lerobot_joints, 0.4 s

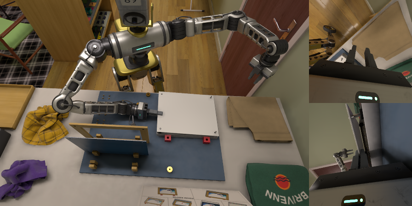R joints 62 53 -110 123 -79 -29 45, 377 -13 866, 50 86 -5, -2 -5 -100, 3. L joints 116 72 -104 81 -84 102 -70, 431 479 994, 0 0 -100, 98 20 0, 26. Torso joints 345. Base. Camera 786 -208 1726, -48 19 -86, 37 93 0
{"right_j1.pos": 62.2, "right_j2.pos": 52.7, "right_j3.pos": -109.7, "right_j4.pos": 122.9, "right_j5.pos": -79.5, "right_j6.pos": -29.2, "right_j7.pos": 44.5, "right_grip.pos": 3, "left_j1.pos": 115.6, "left_j2.pos": 72.4, "left_j3.pos": -103.6, "left_j4.pos": 81.0, "left_j5.pos": -84.2, "left_j6.pos": 101.9, "left_j7.pos": -69.9, "left_grip.pos": 24, "t1.pos": 345.2, "forward.pos": 0.0, "left.pos": 0.0, "turn_left.pos": 0.0}

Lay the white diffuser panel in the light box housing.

{"right_j1.pos": 62.0, "right_j2.pos": 52.6, "right_j3.pos": -109.5, "right_j4.pos": 123.6, "right_j5.pos": -77.5, "right_j6.pos": -29.6, "right_j7.pos": 42.5, "right_grip.pos": 23, "left_j1.pos": 115.6, "left_j2.pos": 72.4, "left_j3.pos": -103.6, "left_j4.pos": 81.0, "left_j5.pos": -84.2, "left_j6.pos": 101.9, "left_j7.pos": -69.9, "left_grip.pos": 24, "t1.pos": 345.3, "forward.pos": 0.0, "left.pos": 0.0, "turn_left.pos": 0.0}
